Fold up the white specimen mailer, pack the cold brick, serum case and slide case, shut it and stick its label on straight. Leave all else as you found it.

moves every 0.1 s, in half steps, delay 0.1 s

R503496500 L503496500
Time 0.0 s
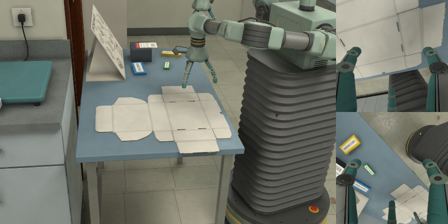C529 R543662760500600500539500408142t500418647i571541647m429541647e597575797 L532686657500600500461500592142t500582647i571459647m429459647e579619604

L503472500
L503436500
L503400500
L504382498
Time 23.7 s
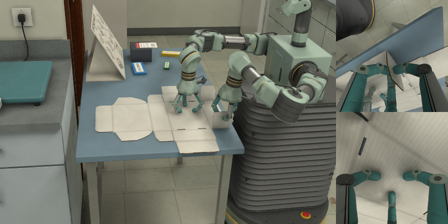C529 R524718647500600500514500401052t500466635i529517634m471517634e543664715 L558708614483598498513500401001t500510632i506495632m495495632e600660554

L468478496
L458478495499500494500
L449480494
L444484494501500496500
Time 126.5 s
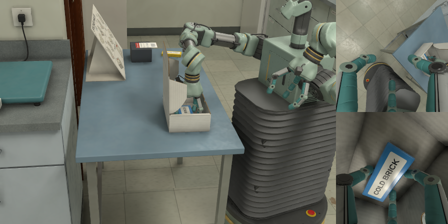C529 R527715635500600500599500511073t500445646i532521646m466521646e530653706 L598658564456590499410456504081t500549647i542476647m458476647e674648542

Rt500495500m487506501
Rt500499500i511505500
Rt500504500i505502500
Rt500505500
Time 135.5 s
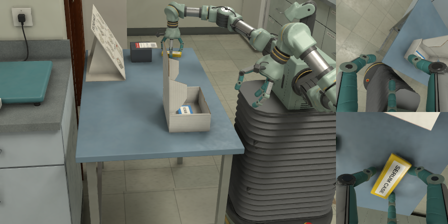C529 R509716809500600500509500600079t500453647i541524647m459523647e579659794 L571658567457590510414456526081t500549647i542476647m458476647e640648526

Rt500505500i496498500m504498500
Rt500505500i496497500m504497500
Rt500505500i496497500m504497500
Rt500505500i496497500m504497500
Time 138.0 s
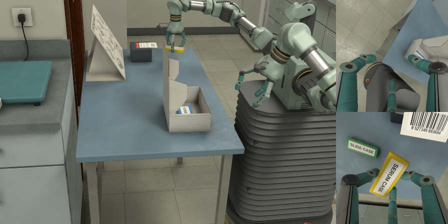C529 R514701785500600501528499596047t500460647i523515645m478516645e583652795 L571658567457590510414456526081t500549647i542476647m458476647e640648526

R529482361497532500500
R529482361498532499500
R529482361498532499500
R529482361498532499500
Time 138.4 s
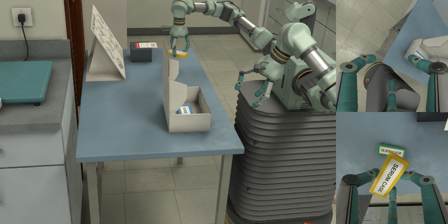C529 R518698762500600501544499590047t500460647i523515645m478516645e580650793 L571658567457590510414456526081t500549647i542476647m458476647e640648526

R529484361497532500500
R528482362499532502500
R528484362499532502500
R528482362498532499500
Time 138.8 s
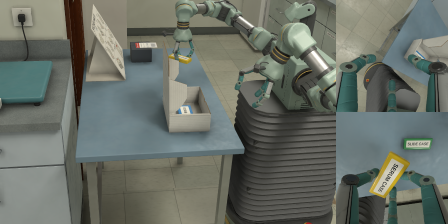C529 R521696743500600501558500582047t500460647i523515645m478516645e575649789 L571658567457590510414456526081t500549647i542476647m458476647e640648526

R529484361498532499500
R529482361498532499500
R529484361500532500500
R528484362500534500500
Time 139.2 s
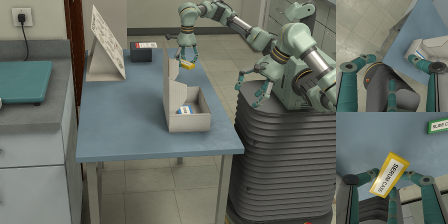C529 R525694720500600501572500570047t500460647i523515645m478516645e565646778 L571658566457590510414456526081t500549647i542476647m458476647e640648526

R528484362499534502500
R528484362497532500500
R528482362497532500500
R530482364498532499500
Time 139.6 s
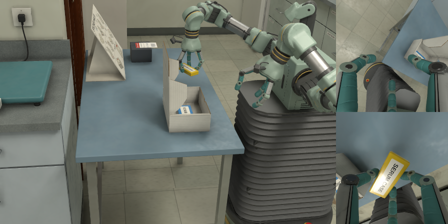C529 R529691697500600501583500556047t500460647i523515645m478516645e556644763 L571658566457590510414456526081t500549647i542476647m458476647e640648526

R530482364500532500500
R530484364500532500500
R528484362499532502500
R528484362497532500500
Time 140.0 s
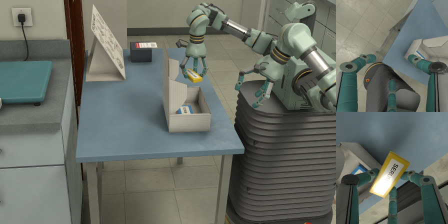C529 R533689674500600501592499540047t500460647i523515645m478516645e548641744 L571658566457590510414456526081t500549647i542476647m458476647e640648526

R530486364497532500500
R532488363497532500500
R534492364499532502500
R533494372499530502500
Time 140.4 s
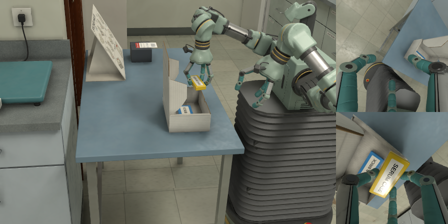C529 R538687648500600500598500520047t500460647i523515645m478516645e546640717 L571658566457590510414456526081t500549647i542476647m458476647e640648526

R527496410499522502500
R517496452
hold
R502498501
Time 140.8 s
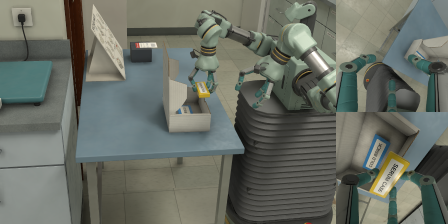C529 R541687636500600501599500510047t500460647i523515645m478516645e547639706 L571658566457590510414456526081t500549647i542476647m458476647e640648526

hold
R502498501
R483502499
R449510494
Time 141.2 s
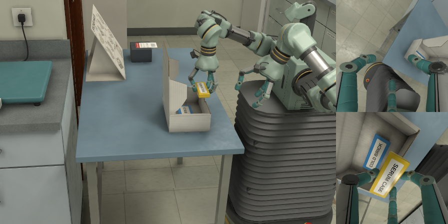C529 R541687636500600500599500510047t500460647i523515645m478516645e547640706 L571658566457590510414456526081t500549647i542476647m458476647e640648526

R425528493
R419550493
R438574495
R464594497
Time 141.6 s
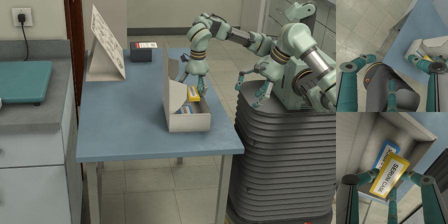C529 R528694635500600500599500510047t500460647i523515645m478516645e546644703 L571658566457590510414456526081t500549647i542476647m458476647e640648526

R487592500
R498576503
R502552504
R500536503
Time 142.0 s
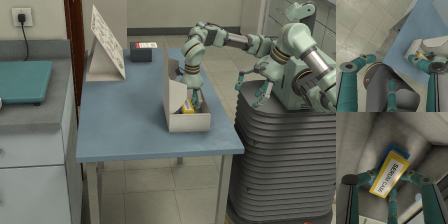C529 R526708635500600500599500510047t500460647i523515645m478516645e543653703 L571658566457590510414456526081t500549647i542476647m458476647e640648526

R503524502
hold
hold
hold
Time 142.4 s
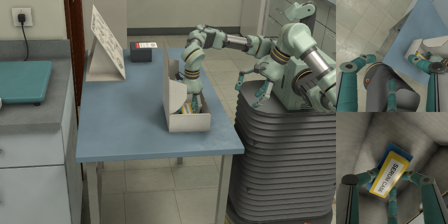C529 R526711635500600500599500510047t500460647i523515645m478516645e543655703 L571658566457590510414456526081t500549647i542476647m458476647e640648526

hold
hold
hold
R502498504
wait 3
Rt500515496i500496499m501495499
Rt500505499i501497500m499497500
Rt500499500i501500500m499500500
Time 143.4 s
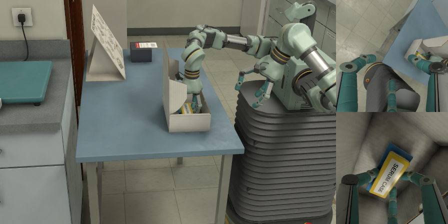C529 R526711635500600500599500510048t500460647i523516645m478517645e542655704 L571658566457590510414456526081t500549647i542476647m458476647e640648526

Rt500497500i502500500m497500500
Rt500497500i504501500m496501500
Rt500496500i505502500m495502500
Rt500493500i512506501m487505501
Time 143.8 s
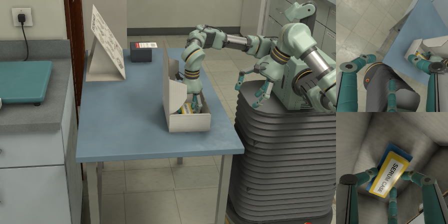C529 R526711635500600500599500510053t500456647i525517645m475517645e542655704 L571658566457590510414456526081t500549647i542476647m458476647e640648526

Rt500496499i512505501
Rt500501499i509504501m491503501
Rt500504500m495502501
Ri502501501
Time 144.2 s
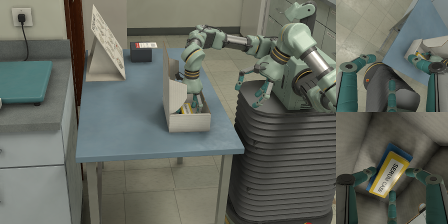C529 R526711635500600500599500510072t500454646i537522646m463522646e542655704 L571658566457590510414456526081t500549647i542476647m458476647e640648526

hold
Rm499500500
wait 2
R502452504t500503500i497497500m503498500
R505406504t500506499i493495499m508495499
R522372504500500500500t500503500i497498500m503498500
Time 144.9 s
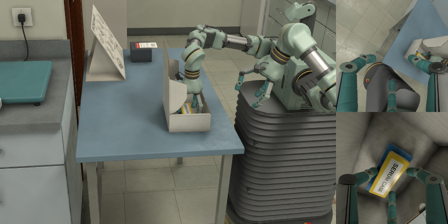C529 R526708635500600500599500510070t500457647i537522647m463522647e543651704 L571658566457590510414456526081t500549647i542476647m458476647e640648526

R548370509t500499500i502501500m498501500
R575394527e519438525
R592418551500502500500
R586438582
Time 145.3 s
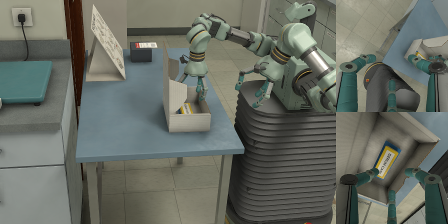C529 R534689637499600500599501511069t500458647i537521647m463521646e547640707 L572658566457590510414456526081t500549647i542476647m458476647e640648526

R571446608500504500500
R552448626501504498500
R543450634501506498500
R535454638
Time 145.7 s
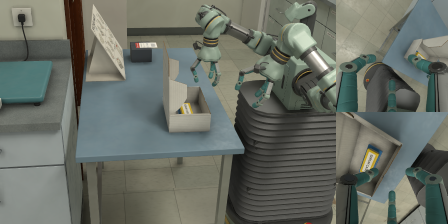C529 R544681651499600500600501509070t500457647i537521646m463522646e548636720 L571658566457590510414456526081t500549647i542476647m458476647e640648526

R525462641501506498500
R505480640
R485498640501506498500
R463518636501506498500
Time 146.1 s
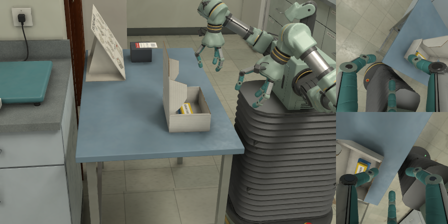C529 R549675676499600500600501506070t500457647i537521646m463522646e553633746 L571658566457590510414456526081t500549647i542476647m458476647e640648526

R450532630
R442538627500506500500
R439542625
R436542625500506500500
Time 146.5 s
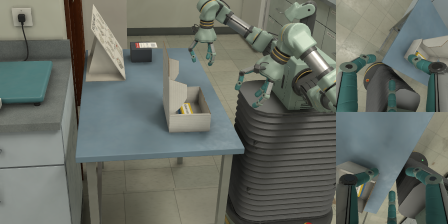C529 R541680697500600500600500503070t500457647i537521646m463522646e559639765 L571658566457590510414456526081t500549647i542476647m458476647e640648526

R436542625
R436542625502504501500
R437542624502504501500
R437542624502506501500
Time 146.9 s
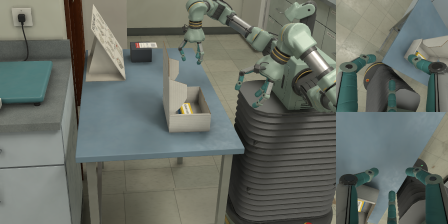C529 R530687717500600500600500500070t500457647i537521646m463522646e565645778 L571658566457590510414456526081t500549647i542476647m458476647e640648526

R437542624
R437542624502506501500
R437544624
R437544624502506501500
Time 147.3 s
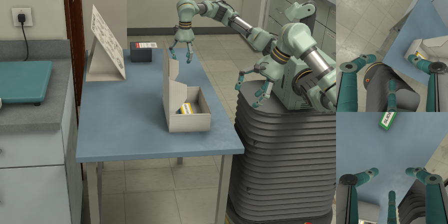C529 R520694737500600500600500497070t500457647i537521646m463522646e571650785 L571658566457590510414456526081t500549647i542476647m458476647e640648526

R437542624
R437542624500506500500
R441538619
R458528587
